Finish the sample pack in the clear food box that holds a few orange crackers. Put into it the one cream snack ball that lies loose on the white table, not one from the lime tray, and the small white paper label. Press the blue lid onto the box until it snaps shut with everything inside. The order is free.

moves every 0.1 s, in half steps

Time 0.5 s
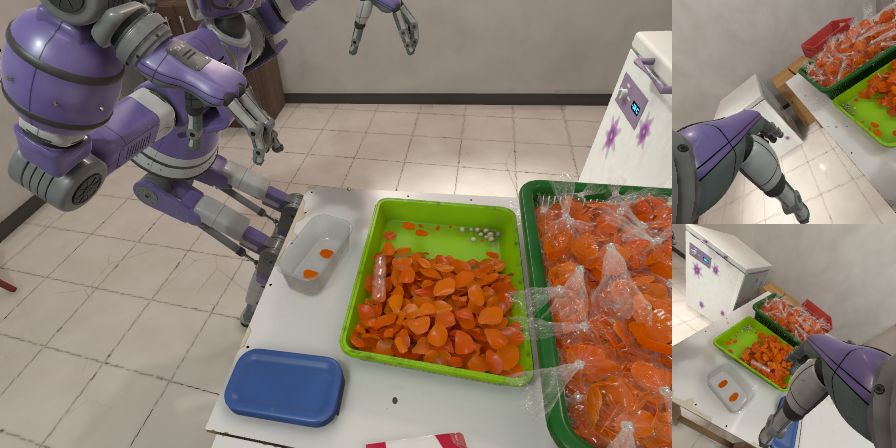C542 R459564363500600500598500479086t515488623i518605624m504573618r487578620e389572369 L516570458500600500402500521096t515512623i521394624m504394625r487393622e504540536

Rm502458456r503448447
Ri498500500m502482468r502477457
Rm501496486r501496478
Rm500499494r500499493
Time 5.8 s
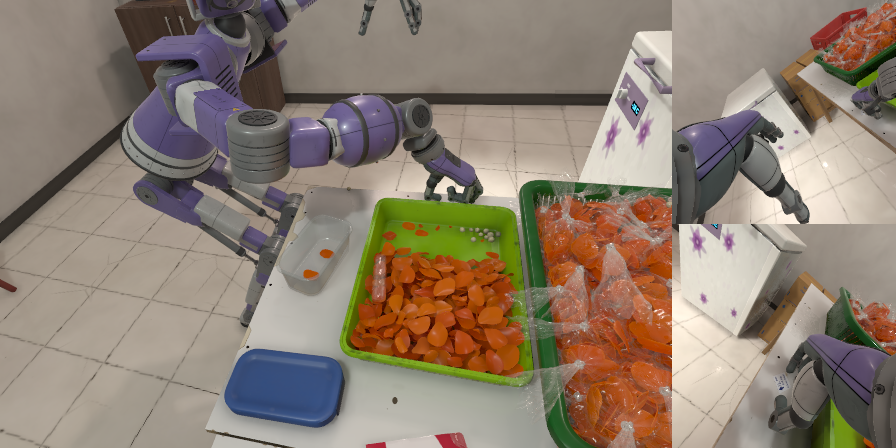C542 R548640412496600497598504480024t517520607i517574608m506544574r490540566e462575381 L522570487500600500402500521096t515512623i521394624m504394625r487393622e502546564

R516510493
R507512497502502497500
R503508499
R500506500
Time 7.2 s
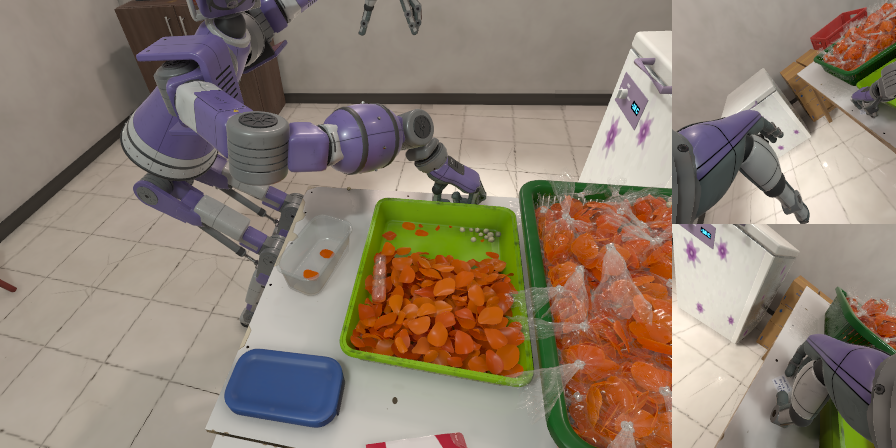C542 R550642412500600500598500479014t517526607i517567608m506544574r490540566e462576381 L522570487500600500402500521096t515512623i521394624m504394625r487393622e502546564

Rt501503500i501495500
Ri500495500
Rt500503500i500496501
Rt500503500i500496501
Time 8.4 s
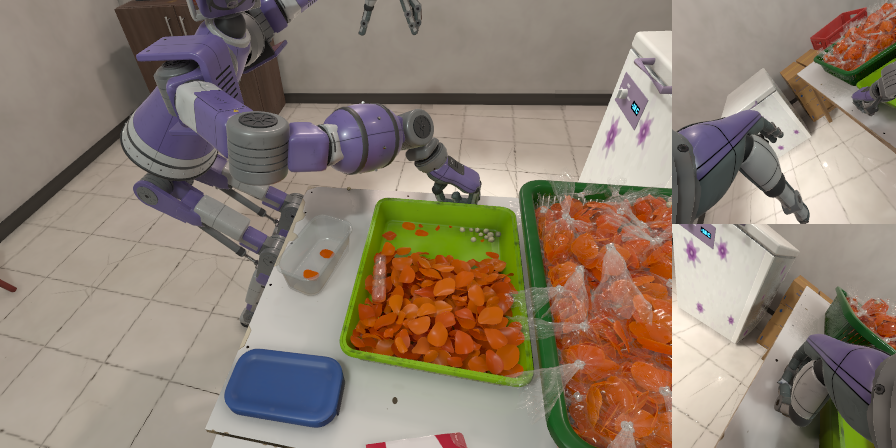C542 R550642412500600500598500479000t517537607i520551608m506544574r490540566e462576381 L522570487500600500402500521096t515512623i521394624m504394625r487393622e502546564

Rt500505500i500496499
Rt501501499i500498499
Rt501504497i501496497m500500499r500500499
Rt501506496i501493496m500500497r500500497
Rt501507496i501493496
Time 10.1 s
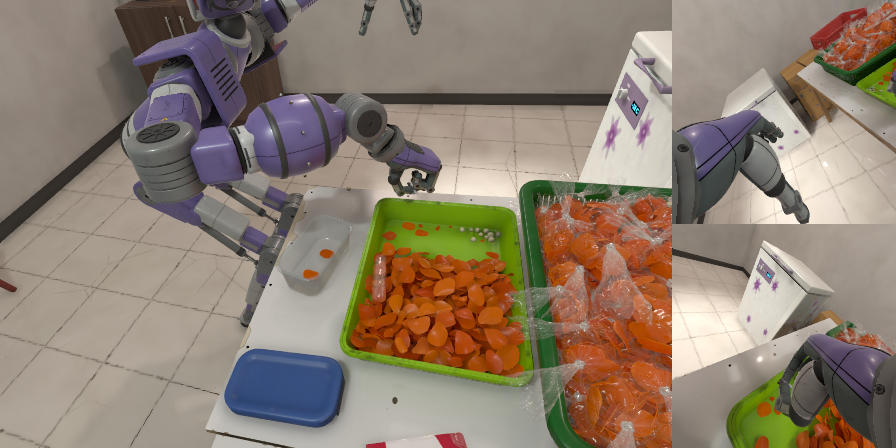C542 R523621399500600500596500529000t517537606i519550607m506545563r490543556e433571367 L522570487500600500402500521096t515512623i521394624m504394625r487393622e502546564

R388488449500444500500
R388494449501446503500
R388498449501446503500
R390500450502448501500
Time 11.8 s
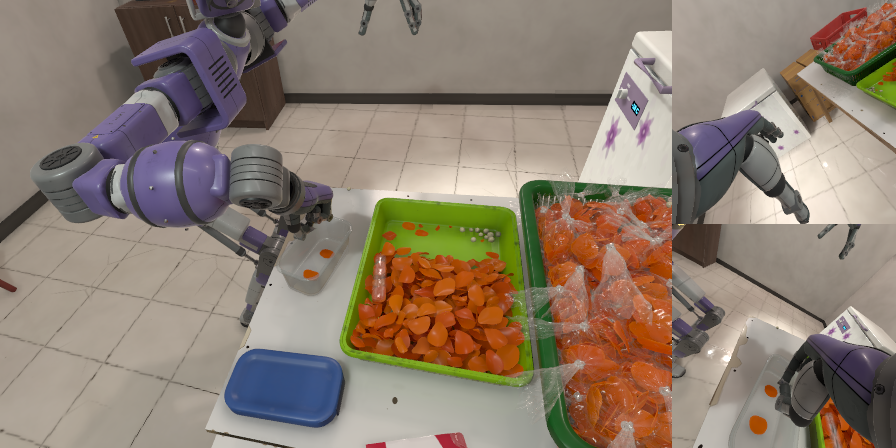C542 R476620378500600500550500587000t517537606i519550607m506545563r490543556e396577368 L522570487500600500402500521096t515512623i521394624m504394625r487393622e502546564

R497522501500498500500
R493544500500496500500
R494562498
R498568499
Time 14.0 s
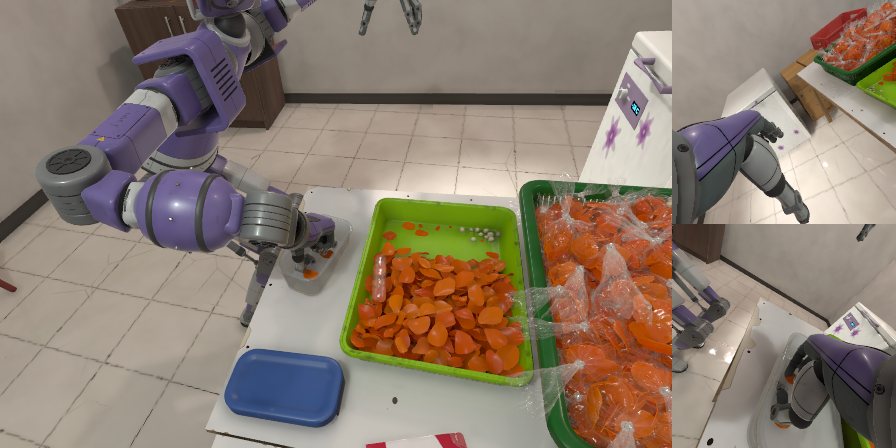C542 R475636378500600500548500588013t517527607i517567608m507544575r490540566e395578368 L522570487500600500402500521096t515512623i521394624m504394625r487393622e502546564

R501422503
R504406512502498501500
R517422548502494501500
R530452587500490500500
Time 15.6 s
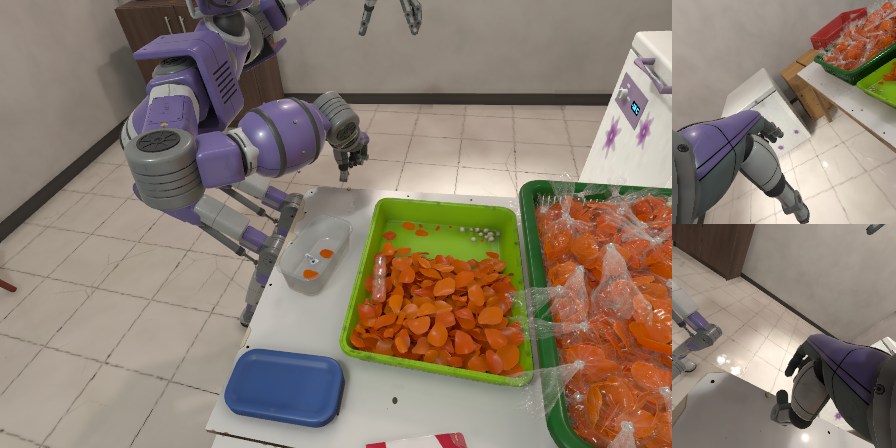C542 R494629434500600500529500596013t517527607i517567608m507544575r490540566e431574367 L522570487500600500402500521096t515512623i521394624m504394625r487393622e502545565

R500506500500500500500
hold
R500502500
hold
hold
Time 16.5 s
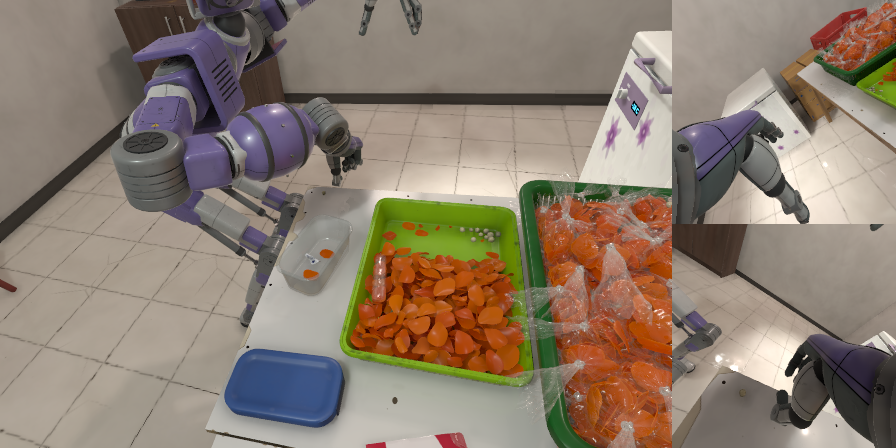C542 R489631433500600500536500593013t517527607i517567608m507544575r490540566e426573366 L522570487500600500402500521096t515512623i521394624m504394625r487393622e502546564

R436512488500524500500
R446526492500520500500
R464536494500514500500
R483536497
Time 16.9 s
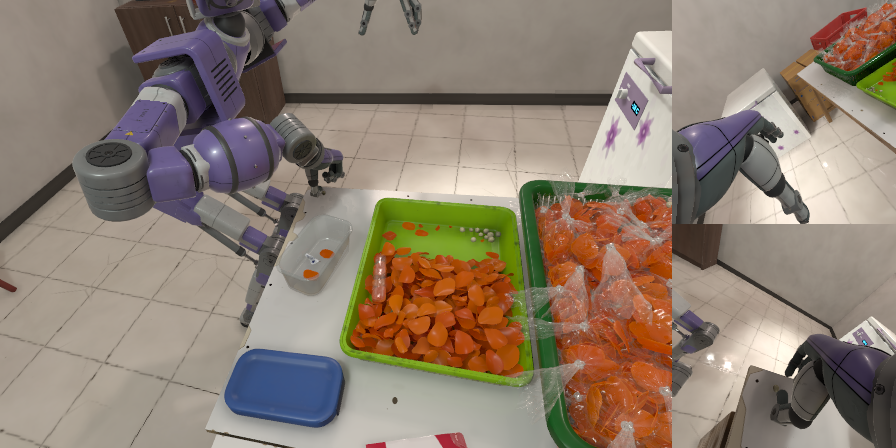C542 R479637431500600500548500588013t517527607i517567608m507544575r490540566e412576365 L522570487500600500402500521096t515512623i521394624m504394625r487393622e502546564

R496528500
R500524500
R500518500
R500510500
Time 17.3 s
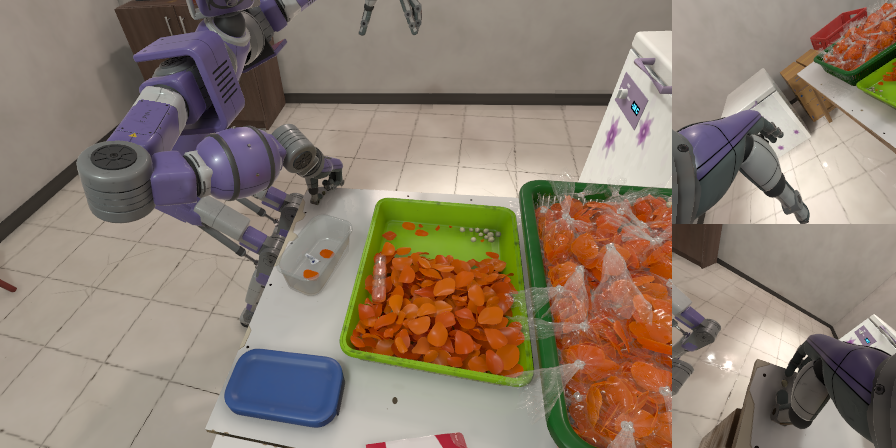C542 R479642431500600500548500588013t517527607i517567607m507544575r490540566e412576365 L522570487500600500402500521096t515512623i521394624m504394625r487393622e502546564

R500506500
hold
hold
Ri500500501
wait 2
Rt500505500i500496501
hold
Ri500496501
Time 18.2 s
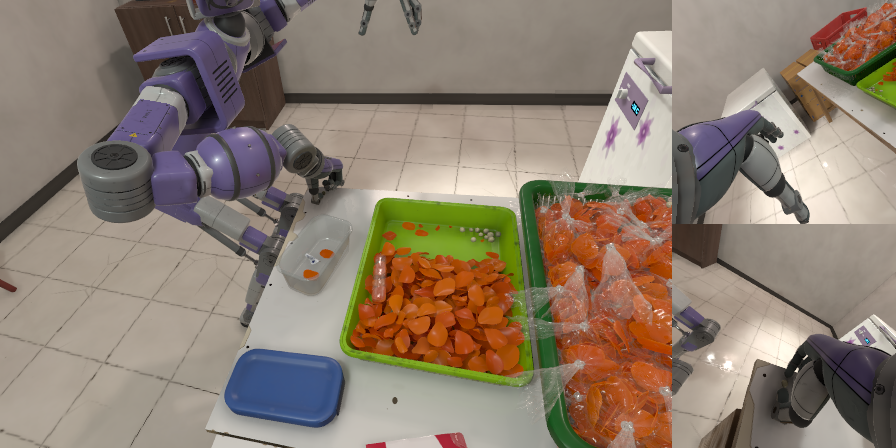C542 R479642431500600500548500588008t517530606i518564607m507544575r490540566e412576365 L522570487500600500402500521096t515512623i521394624m504394625r487393622e502546564

Ri500496500
Rt500501500i500496500
Rt500501500i500496501
R501504498t500502500i500496501
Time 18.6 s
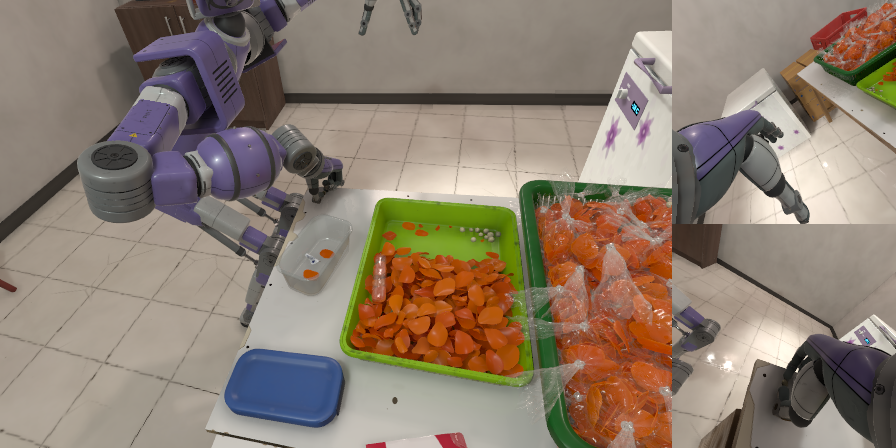C542 R479642431500600500548500588004t517533606i518560607m507544575r490540566e412576365 L522570487500600500402500521096t515512623i521394624m504394625r487393622e502546564

Rt500503500i500496501
Rt500503501i500496501
Rt500503500i500496501
Rt500499500i500501501
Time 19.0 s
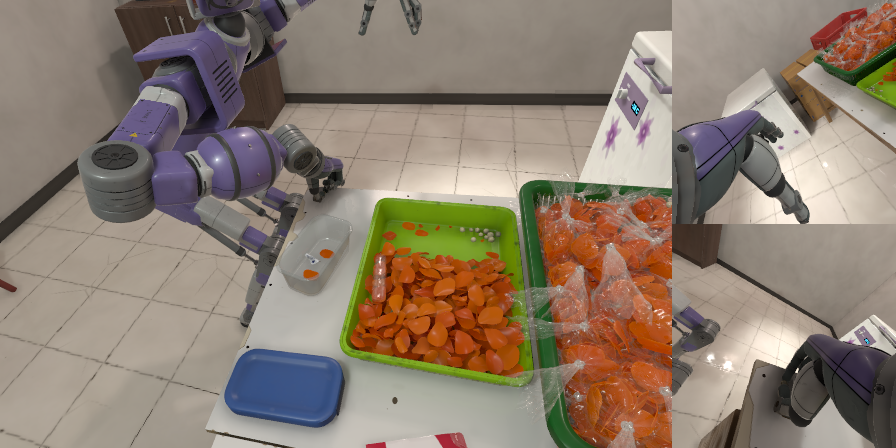C542 R479642431500600500548499588000t517535607i519556608m507544575r490540566e412576365 L522570487500600500402500521096t515512623i521394624m504394625r487393622e502546564

Rt500501499i500499499m500500498r500500499
Rm500500497r500500497
Rt500502499i500498500
Rm500500497r500500497
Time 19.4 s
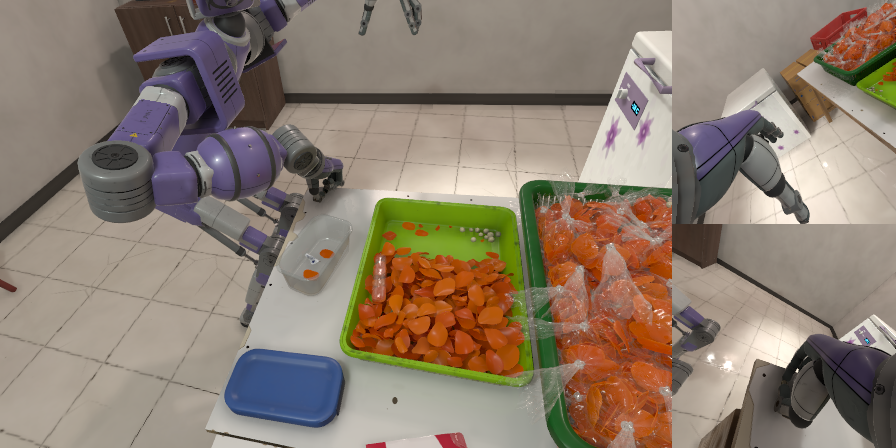C542 R479642431500600500548500588000t517535606i519556607m507544572r490540564e412576365 L522570487500600500402500521096t515512623i521394624m504394625r487393622e502546564

Rm500500497r500500497
Ri500498500m500500497
Rm500500497r500501498
R498502499
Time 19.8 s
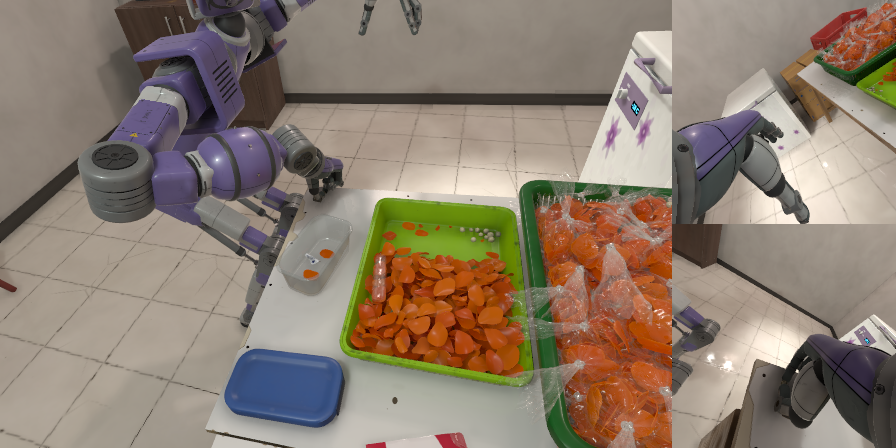C542 R479642431500600500548499588000t517536606i519555607m507544568r490541560e412576365 L522570487500600500402500521096t515512623i521394624m504394625r487393622e502546564

R498500499
hold
R501496498
R500490500
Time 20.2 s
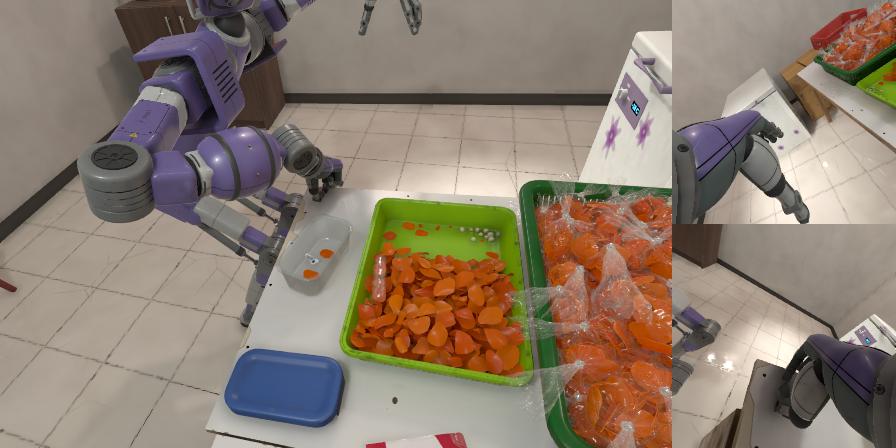C542 R479641431500600500548500588000t517535606i519555607m507544567r490541560e412576365 L522570487500600500402500521096t515512623i521394624m504394625r487393622e502546564

R500478500t501503499
R500464500
R499452487
R498446466i500498499
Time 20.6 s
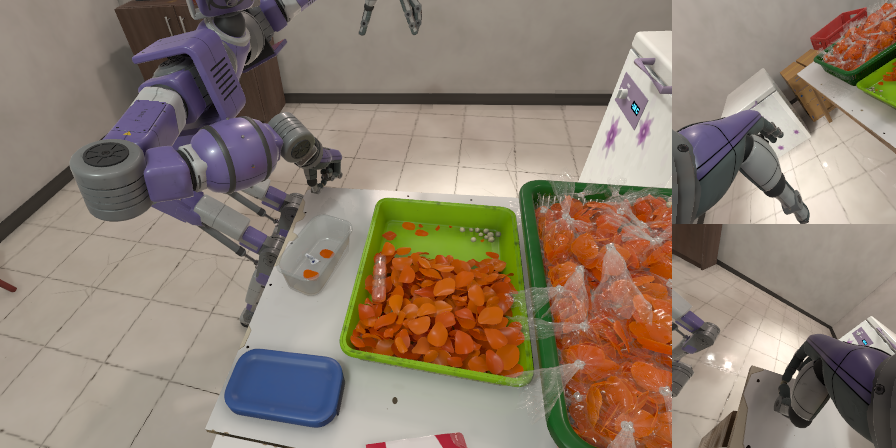C542 R479634430500600500548500588000t518536606i519555607m507544567r490541560e410575365 L522570487500600500402500521096t515512623i521394624m504394625r487393622e502546564

R496448446
R494458435
R495466429
R495470426
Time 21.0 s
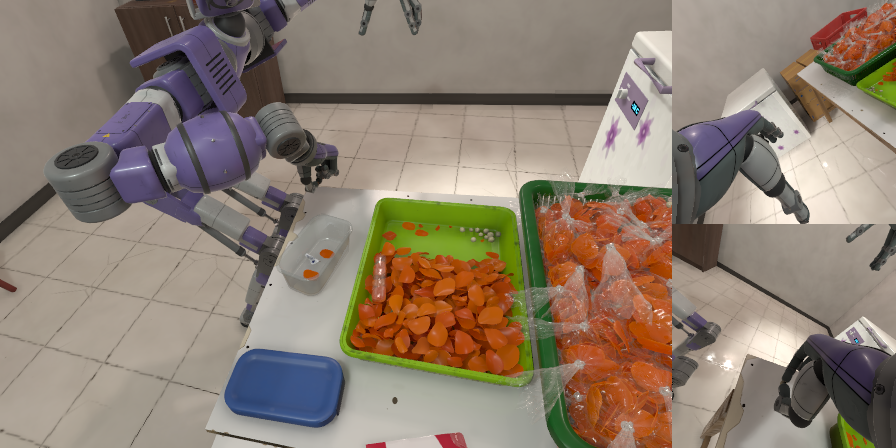C542 R478624416500600500548499588000t518536606i519555607m507544567r490541560e401576367 L522570487500600500402500521096t515512623i521394624m504394625r487393622e502546564

R495474421
R495480421
R495488421
R494492419e490496501
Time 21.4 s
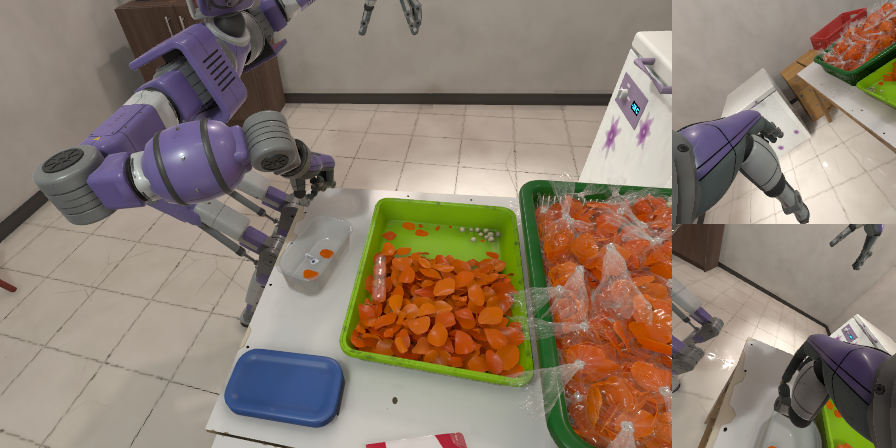C542 R477620401500600500548499588000t518536606i519555607m507544567r490541560e395578368 L522570487500600500402500521096t515512623i521394624m504394625r487393622e502546564

R493498420
R494502423
R497504434
R498502454
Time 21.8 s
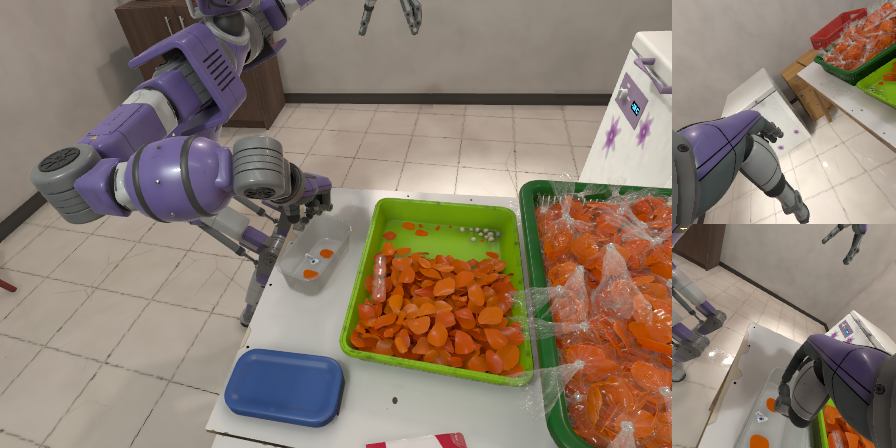C542 R475620384500600501548499588000t518536606i519555607m507544567r490541560e395578368 L522570487500600500402500521096t515512623i521394624m504394625r487393622e502545565

R499500471
R499500483
R500502493
R500502496
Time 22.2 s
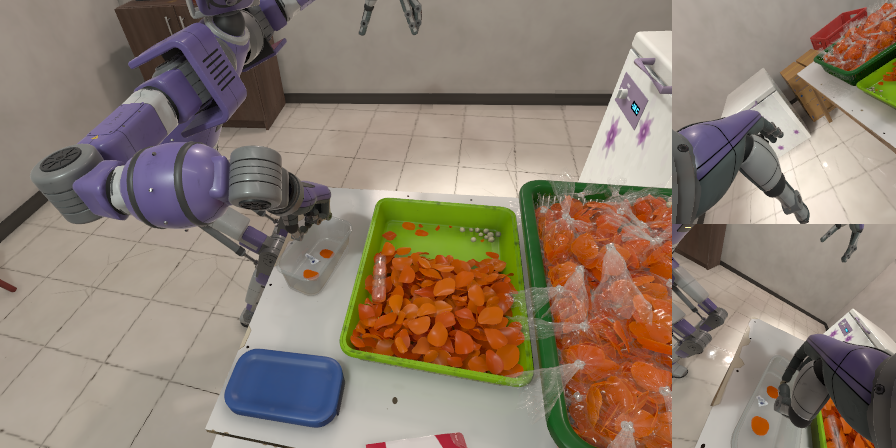C542 R475620378500600500548500588000t518536606i519555607m507544567r490541560e395577368 L522570487500600500402500521096t515512623i521394624m504394625r487393622e502545565

hold
hold
hold
R498520499
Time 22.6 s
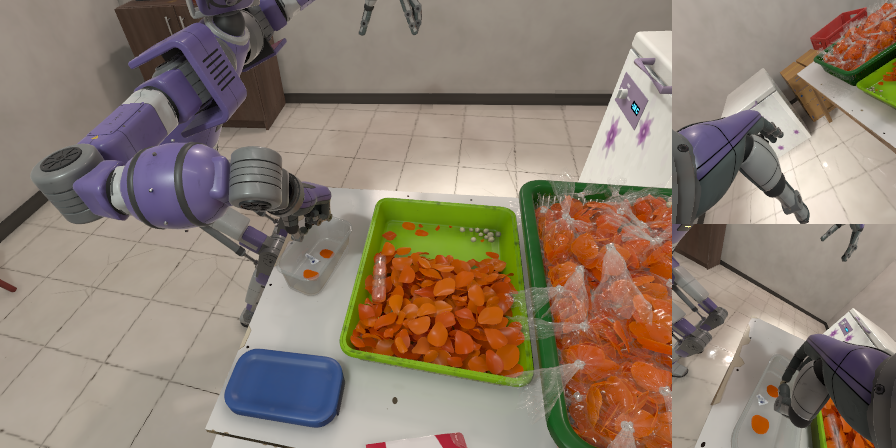C542 R475620378500600500548500588000t518536606i519555607m507544567r490541560e395577368 L522570487500600500402500521096t515512623i521394624m504394625r487393622e502545565

R498544499500498500500
R498560499
R500566500
R500560500
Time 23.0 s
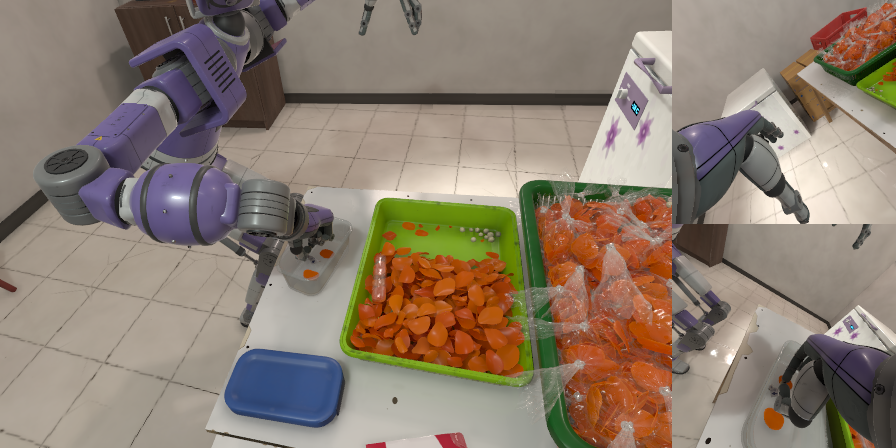C542 R475634378500600500547500588000t518536606i519555607m507544567r490541560e396578368 L522570487500600500402500521096t515512623i521394624m504394625r487393622e502545565

R500544500
R498526499
hold
hold
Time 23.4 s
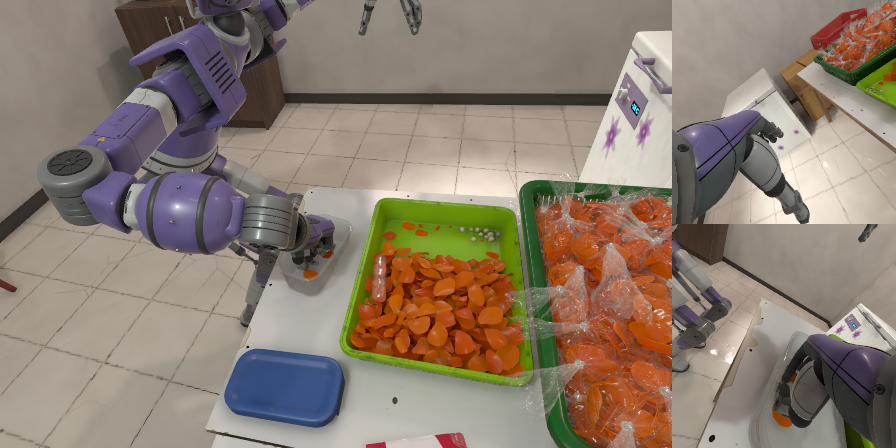C542 R475638377500600500547500588000t518536606i519555607m507544567r490541560e396578368 L522570487500600500402500521096t515512623i521394624m504394625r487393622e502545565

hold
Rt500501499i500499499
Rt500497501i500504500m500500502r500499503
Rt500493500i499510500m499500505r500499505
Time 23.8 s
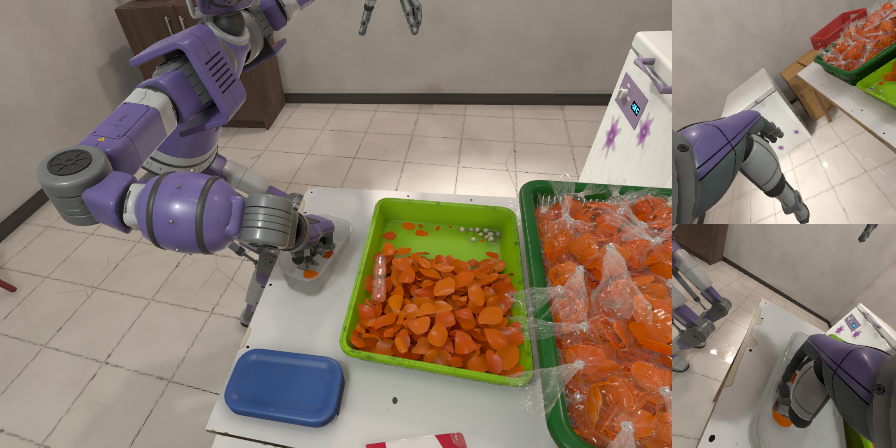C542 R475638377500600500547500588000t518535606i519557607m507544568r490541561e396578368 L522570487500600500402500521096t515512623i521394624m504394625r487393622e502545565

Rt500492502i499511501m499500505r500499505
Rm500500505r500500504
Rt499497500m500500502r500500502
Rt500499499m500500502
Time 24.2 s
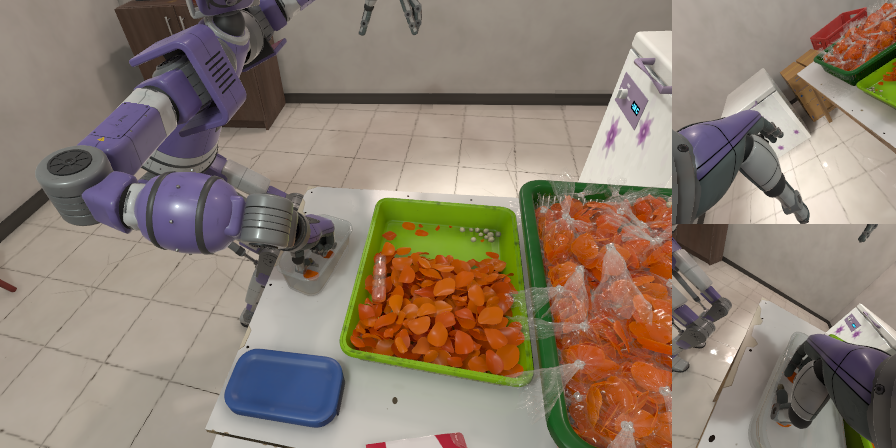C542 R475638377500600500547500588012t517528607i518566608m506544574r490540566e396578368 L522570487500600500402500521096t515512623i521394624m504394625r487393622e502545565

hold
hold
hold
R500476500
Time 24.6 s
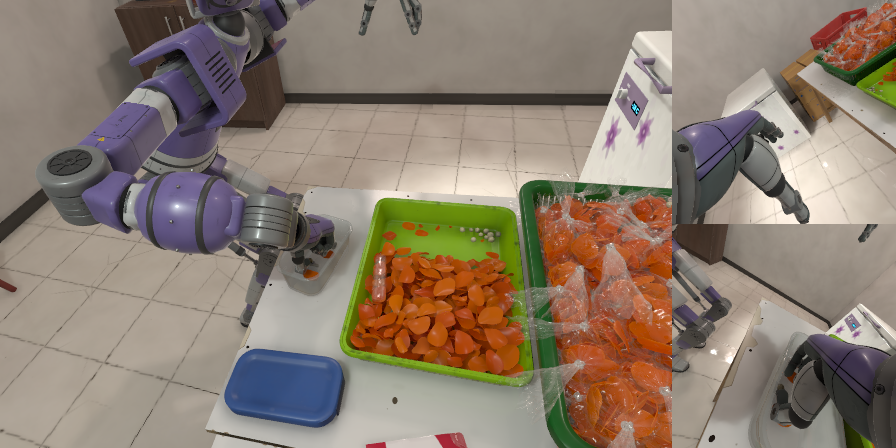C542 R474638377500600500547500588013t518528606i518566608m506544575r490540566e396578368 L522570487500600500402500521096t515512623i521394624m504394625r487393622e502545565

R500448500
R500422500
R499404497500504500500
R498414480500528500500e482496503
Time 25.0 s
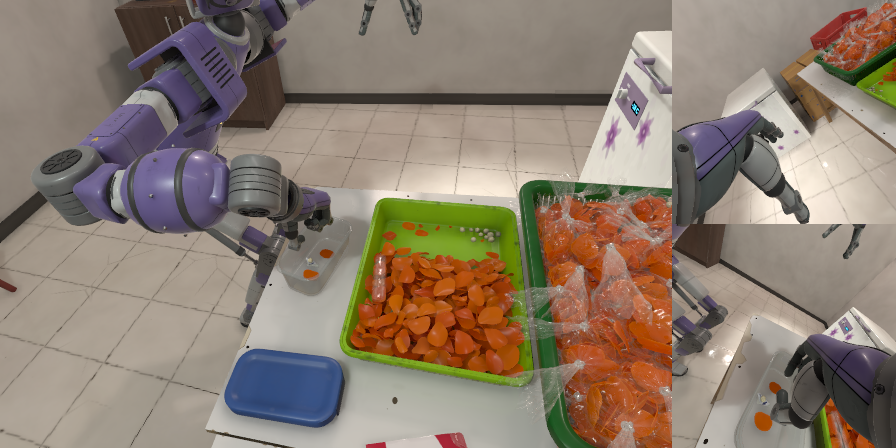C542 R475620377501600500550500586013t518528606i518566608m506544575r490540566e395578368 L522570487500600500402500521096t515512623i521394624m504394625r487393622e502545565

R495438459500554500500e466502509
R491468447502570501500e458510514
R492490445502572501500e457514516
R493498444500574500500e459512517
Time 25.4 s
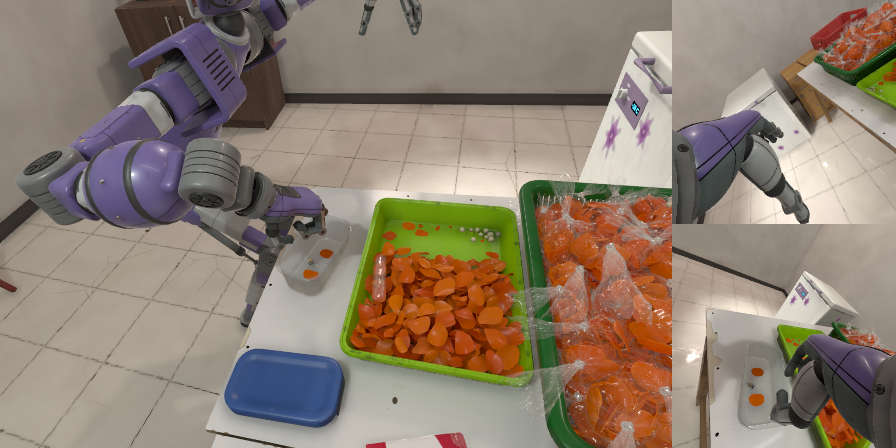C542 R473614365500600500587500550013t518528606i518566608m506544575r490540566e386580371 L522570487500600500402500521096t515512623i521394624m504394625r487393622e502545565

R493500444500574500500e461512518
R493502444500574500500e470506514
R494502446500574500500e470500514
R492502445500576500500
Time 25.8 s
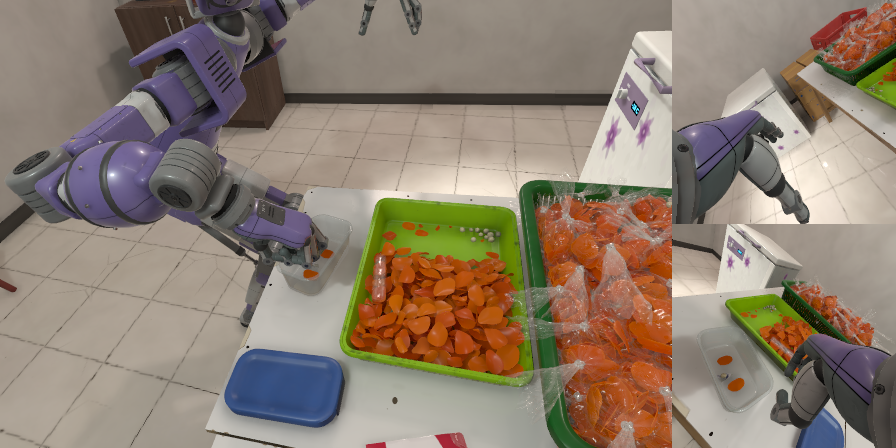C542 R471614353500600501600500496013t518528606i518566608m506544575r490540566e379581374 L522570487500600500402500521096t515512623i521394624m504394625r487393622e502545565

R492502445500576500500
R493504444500576500500
R493504444501574498500
R493504444501574498500
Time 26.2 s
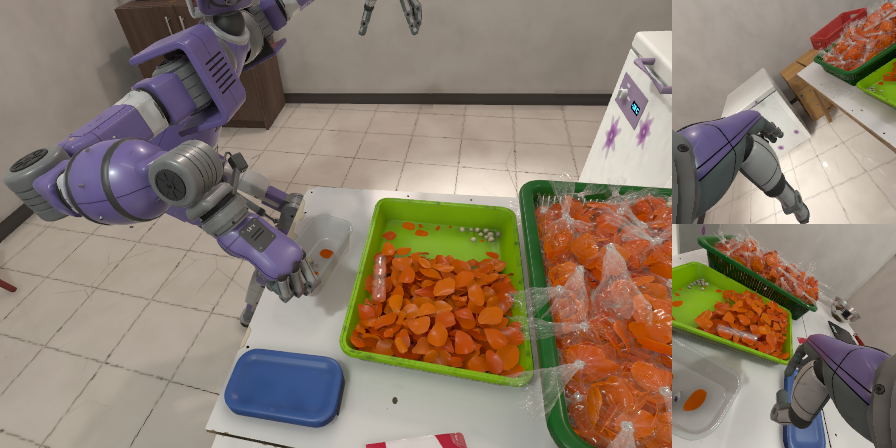C542 R470615341501600501582500443013t518528606i518566608m506544575r490540566e378581374 L522570487500600500402500521096t515512623i521394624m504394625r487393622e502545565

R490504444501576498500
R492506445501576498500
R493506444501576498500
R494506446501574498500
